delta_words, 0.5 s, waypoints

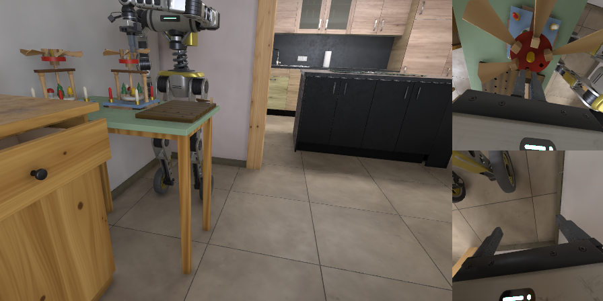R -546 562 1855, 6 100 6, -99 5 16, 110. L -440 -13 1259, 4 100 -3, 22 2 97, 10. Base. Camera 1032, 1 36 93, 100 -4 0

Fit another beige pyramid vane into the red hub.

R right 1 near 1 L right 4 down 8 near 2 tipaway 2 tipleft 2 close 10 B500500500
